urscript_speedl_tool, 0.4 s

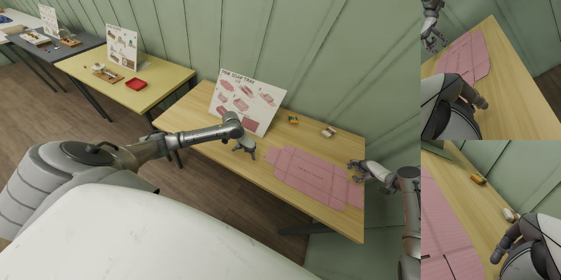R 727 690 287, -1 98 18, -3 -18 98, 18, tips 16 27 122, 18 75 124, 7 47 80, -11 43 72. L 180 673 385, -2 100 1, -92 -3 39, 73, tips 9 10 133, 16 -110 135, 7 -47 81, -11 -43 72. Base. Camera 1522, 0 81 58, 100 0 0

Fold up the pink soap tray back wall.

speedl(in_tool([-0.002, -0.007, 0.025, 0.02, -0.02, 0.00]), a=5) # right
rq_move(210) # right
set_thumb([0.000, 0.000, 0.000]) # right
set_index([0.000, 0.000, 0.000]) # right
set_middle([0.000, 0.000, 0.000]) # right
set_ring([0.000, 0.000, 0.000]) # right
speedl(in_tool([0.000, 0.000, 0.000, 0.00, 0.00, 0.00]), a=5) # left
rq_move(77) # left
set_thumb([0.000, 0.000, 0.000]) # left
set_index([0.000, 0.000, 0.000]) # left
set_middle([0.000, 0.000, 0.000]) # left
set_ring([0.000, 0.000, 0.000]) # left
set_base([0.000, 0.000, 0.000])
